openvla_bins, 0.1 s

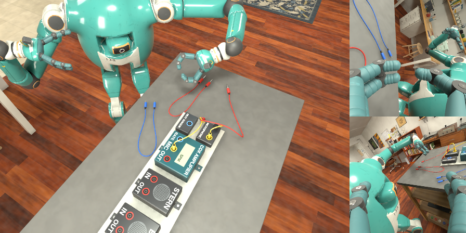R -413 -258 907, 97 -7 23, 12 97 -21, 126, tips 0 -75 146, 12 74 147, -12 74 147. L 18 -179 964, -90 39 21, -44 -80 -40, 22, tips 0 20 129, 12 -19 130, -12 -19 131. Base. Camera 849, 1 -59 -81

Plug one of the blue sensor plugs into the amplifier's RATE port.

128 128 128 128 128 128 255 128 128 128 128 128 128 128 128 128 120 132 130 140 137 126 44 128 128 128 128 128 128 128 128 128 128 128 128
